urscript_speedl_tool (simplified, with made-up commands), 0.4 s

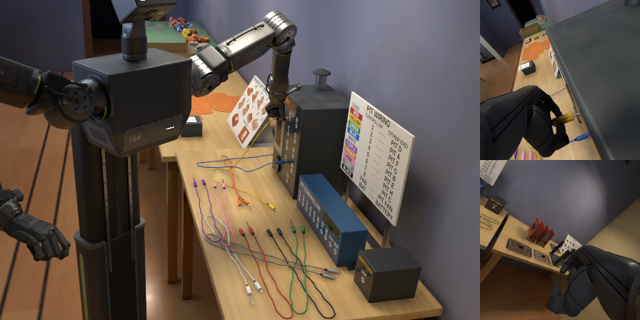R -341 649 872, 33 94 -10, 90 -34 -28, 13, tips 14 22 91, 14 58 91, 6 37 62, -9 34 56, -18 33 50. L 204 709 1918, 35 94 -3, 38 -17 -91, 2, tips 12 -28 89, 16 -47 91, 5 -38 53, -9 -36 47, -19 -35 43. Base. Camera 994, 2 42 91, 100 -5 0

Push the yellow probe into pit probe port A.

right: speedl(in_tool([0.001, 0.001, 0.000, 0.00, 0.00, 0.00]), a=5)
right: rq_move(213)
right: set_thumb([0.000, 0.000, 0.000])
right: set_index([0.000, 0.000, 0.000])
right: set_middle([0.000, 0.000, 0.000])
right: set_ring([0.000, 0.000, 0.000])
right: set_little([0.000, 0.000, 0.000])
left: speedl(in_tool([0.006, 0.010, 0.003, -0.58, -0.08, -0.21]), a=5)
left: rq_move(254)
left: set_thumb([0.005, 0.000, 0.000])
left: set_index([0.000, 0.000, 0.000])
left: set_middle([0.000, 0.000, 0.000])
left: set_ring([0.000, 0.000, 0.000])
left: set_little([0.000, 0.000, 0.000])
set_base([0.000, 0.000, 0.000])
